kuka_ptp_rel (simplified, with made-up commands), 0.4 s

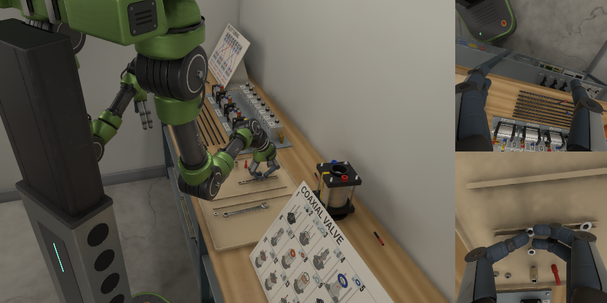R joints -12 9 84 -31 -68 -126, 571 -169 872, 0 0 -100, -81 59 0, 4, tips 0 -11 129, 12 11 131, -12 7 130. L joints 7 -6 130 -34 -99 -135, 414 321 1040, 0 0 -100, 42 91 0, 126, tips 0 75 145, 12 -74 147, -12 -74 147. Torso joints 735. Base. Camera -461 -785 1780, 66 51 -55, 61 -79 1

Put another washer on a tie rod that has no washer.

R: PTP_REL {A1 0.02, A2 -0.16, A3 2.02, A4 0.38, A5 -1.57, A6 -1.05}
R: GRIP(0.0)
L: PTP_REL {A1 0.02, A2 -0.04, A3 0.06, A4 0.01, A5 0.01, A6 -0.01}
